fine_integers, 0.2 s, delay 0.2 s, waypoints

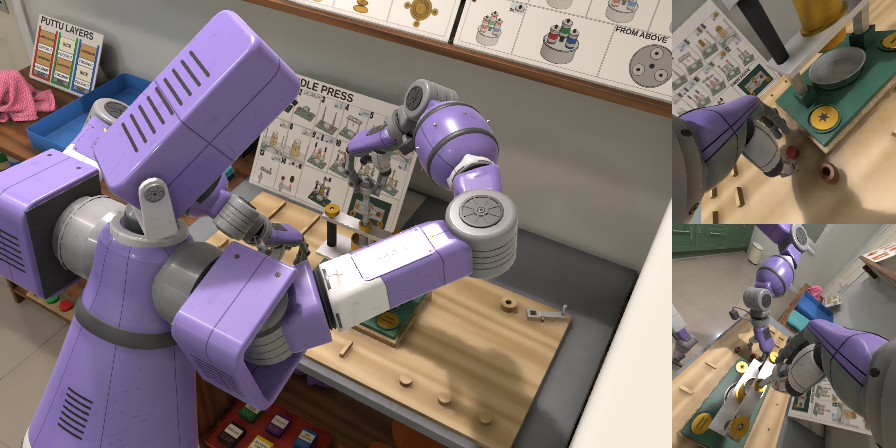R 488 -103 316, 0 0 -100, -5 100 0, 20, tips 16 27 124, 25 61 126, 7 64 125, -10 43 56. L 448 57 49, 0 -1 -100, -96 28 0, 45, tips 15 -17 124, 24 -76 125, 6 -77 125, -10 -40 66. Base. Camera -414 -585 1100, 65 39 -65, 52 -85 1
48786,-10343,31591,-773,31391,-72,2036,1597,2709,12410,2465,6114,12569,662,6376,12535,-996,4331,5603,44778,5713,4939,18824,-25103,57,4454,1533,-1676,12426,2389,-7584,12510,646,-7676,12549,-976,-4013,6626,0,0,0

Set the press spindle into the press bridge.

48876,-10426,31579,4449,31102,-83,628,1697,4208,12010,2301,5338,12328,615,5805,12279,-995,4339,5605,44757,5747,4975,18615,-25207,26,4508,1607,-1616,12437,2362,-7541,12506,647,-7674,12552,-977,-3981,6625,-15,36,1
